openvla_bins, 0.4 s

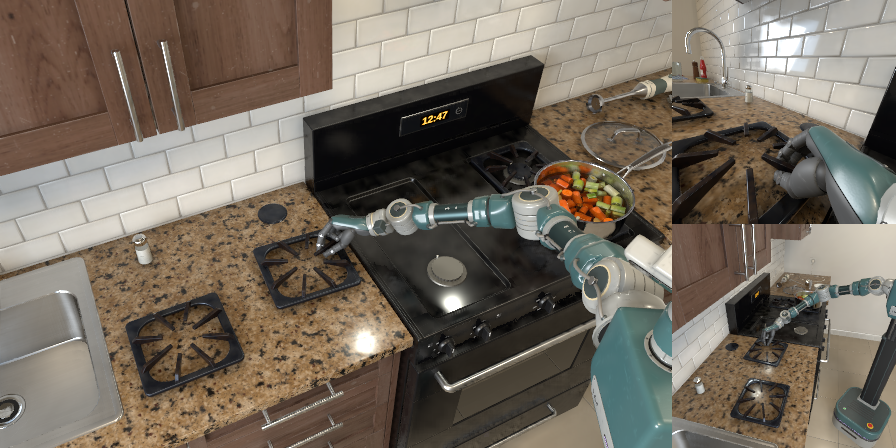R -27 69 1576, -55 77 33, -76 -62 18, 0, tips 16 42 124, 24 60 125, 6 50 124, -10 41 64, -21 39 59. Base. Camera 1166, 0 -72 -70

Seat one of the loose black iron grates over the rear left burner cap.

128 124 124 126 128 128 0 130 141 118 126 120 123 128 123 125 128 130 125 129 129 127 128 128 128
